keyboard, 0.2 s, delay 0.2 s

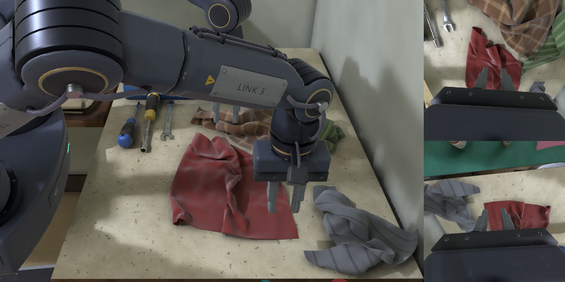R 120 513 526, 0 100 4, -100 0 0, 28. L 30 496 771, 0 100 -4, 100 0 -1, 28. Base. Camera 611, 0 59 81, 100 0 0

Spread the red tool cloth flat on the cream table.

L> d6 f1 s4
